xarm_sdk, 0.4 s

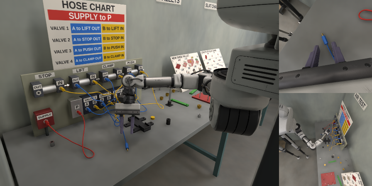R 625 56 63, -40 37 -84, 68 73 0, 33. Base. Camera 100 467 504, 69 -63 -36, -67 -74 2
arm.set_servo_cartesian([624.9, 55.8, 63.2, 179.9, -33.2, 137.0])
arm.set_gripper_position(254)
base.move(0.0, 0.0, 0.0)

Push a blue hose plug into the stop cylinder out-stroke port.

arm.set_servo_cartesian([611.8, 66.1, 40.6, 180.1, -29.3, 134.4])
base.move(-0.1, 0.0, 0.0)
